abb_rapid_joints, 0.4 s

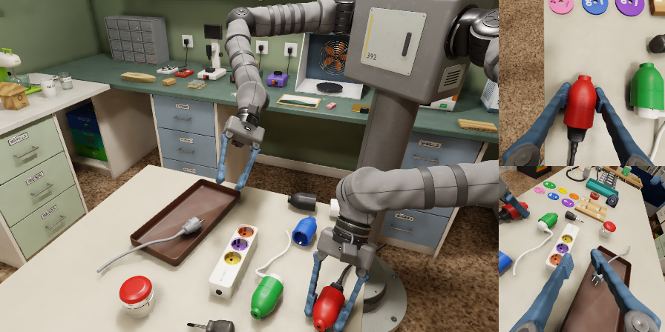R joints 89 25 -116 96 26 -30 60, 659 45 913, 61 57 -55, 79 -44 42, 34. L joints 57 50 -77 91 -163 80 53, 632 369 779, 43 22 -87, 45 -89 0, 41. Camera 956 603 1345, -45 -72 -53, -85 53 1
T_ROB_R: MoveAbsJ [89.3,24.9,-116.1,95.7,26.5,-29.9,59.5], vmax, fine, tool0;
T_ROB_R: g_MoveTo 33.6;
T_ROB_L: MoveAbsJ [57.0,50.0,-77.3,90.6,-162.9,80.4,53.1], vmax, fine, tool0;
T_ROB_L: g_MoveTo 41.4;

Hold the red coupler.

T_ROB_R: MoveAbsJ [92.5,24.2,-119.1,97.9,16.6,-21.4,52.1], vmax, fine, tool0;
T_ROB_L: MoveAbsJ [60.1,55.8,-71.8,96.5,-152.5,81.0,50.0], vmax, fine, tool0;
T_ROB_L: g_MoveTo 31.8;
